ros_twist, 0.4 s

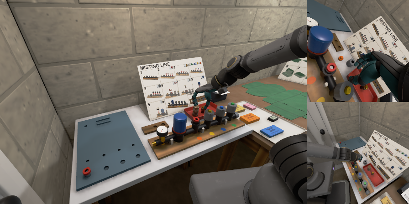R 431 61 953, 0 1 -100, 79 61 0, 32, tips 13 17 105, 20 61 105, 5 62 105. Camera -81 320 1283, 86 -8 -50, -11 -99 -3

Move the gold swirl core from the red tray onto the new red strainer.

twist: {linear: {x: 0.134, y: -0.089, z: -0.033}, angular: {x: 0.00, y: 0.00, z: 0.00}}
gripper: {position: 0.028}
thumb: {thumb_x: 0.001, thumb_y: 0.008, thumb_z: -0.001}
index: {index_x: 0.000, index_y: -0.002, index_z: 0.000}
middle: {middle_x: 0.000, middle_y: -0.003, middle_z: 0.000}
